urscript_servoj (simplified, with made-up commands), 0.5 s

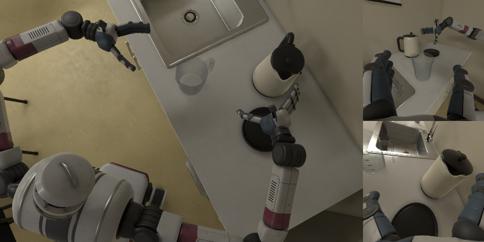R joints -31 90 -114 98 -71 -50 48, 640 -489 187, 80 34 -50, 54 -76 34, 126, tips 0 -98 128, 23 101 130, 0 101 130, -23 101 130. L joints 128 32 63 78 23 -50 -14, 672 -16 227, 0 -100 -8, -100 1 -8, 126, tips 0 76 145, 23 -74 147, 0 -74 147, -23 -74 147. Torso joints 125. Camera 288 -296 1135, 20 6 -98, 31 -95 0
right: servoj([-0.5470, 1.5681, -1.9813, 1.7167, -1.2316, -0.8714, 0.8411])
right: rq_move(0)
right: set_thumb([0.000, -0.098, 0.128])
right: set_index([0.023, 0.101, 0.130])
right: set_middle([0.000, 0.101, 0.130])
right: set_ring([-0.023, 0.101, 0.130])
left: servoj([2.2344, 0.5515, 1.1074, 1.3614, 0.4079, -0.8651, -0.2408])
left: rq_move(0)
left: set_thumb([0.000, 0.076, 0.145])
left: set_index([0.023, -0.074, 0.147])
left: set_middle([0.000, -0.074, 0.147])
left: set_ring([-0.023, -0.074, 0.147])
set_torso([0.125])

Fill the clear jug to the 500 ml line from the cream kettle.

right: servoj([-0.6528, 1.6103, -2.0867, 1.4370, -0.6867, -0.7410, 0.4569])
right: set_thumb([0.000, -0.102, 0.124])
right: set_index([0.023, 0.103, 0.129])
right: set_middle([0.000, 0.102, 0.129])
right: set_ring([-0.023, 0.102, 0.128])
